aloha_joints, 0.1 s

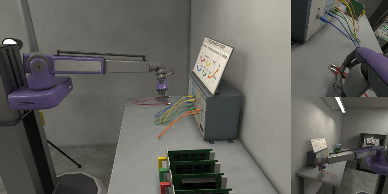R joints -28 80 286 -36 -94 130, 760 233 33, 19 -3 -98, -11 -99 1, 0, tips 19 38 104, 19 56 103, 7 32 70, -7 29 65, -17 31 57. Torso joints 704. Base. Camera 639 -1113 589, -2 93 -37, 100 0 -5
[-0.481, 1.392, 0.286, -0.631, -1.639, 2.263, 0.00, 0.019, 0.038, 0.104, 0.019, 0.056, 0.103, 0.007, 0.032, 0.070, -0.007, 0.029, 0.065, -0.017, 0.031, 0.057, 0.704, 0.000, 0.000, 0.000]

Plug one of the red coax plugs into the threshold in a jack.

[-0.453, 1.430, 0.256, -0.697, -1.593, 2.232, 0.00, 0.021, 0.061, 0.085, 0.024, 0.035, 0.086, 0.007, 0.033, 0.069, -0.009, 0.029, 0.063, -0.016, 0.031, 0.058, 0.704, 0.000, 0.000, 0.000]
